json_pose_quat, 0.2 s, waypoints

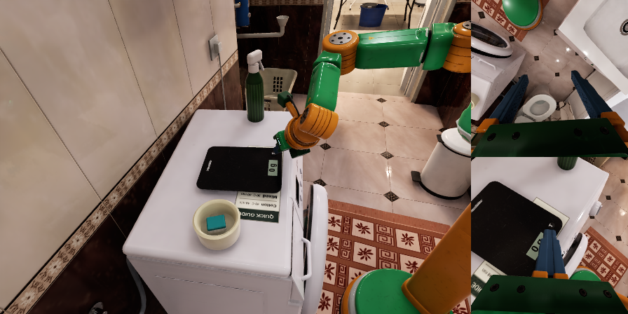R 358 -359 65, -7 -64 -77, -99 11 0, 0. L 346 252 299, 0 0 -100, 0 100 0, 80. Camera 652 84 513, -27 -70 -66, -90 43 -9
{"right": {"position": [0.358, -0.359, 0.065], "rotation": [0.254, 0.627, -0.701, 0.227], "gripper": 0.000}, "left": {"position": [0.346, 0.252, 0.299], "rotation": [0.001, 0.000, -1.000, 0.000], "gripper": 0.080}}

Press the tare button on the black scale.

{"right": {"position": [0.356, -0.359, 0.065], "rotation": [0.255, 0.625, -0.702, 0.225]}, "left": {"rotation": [0.000, 0.001, -1.000, 0.000]}}
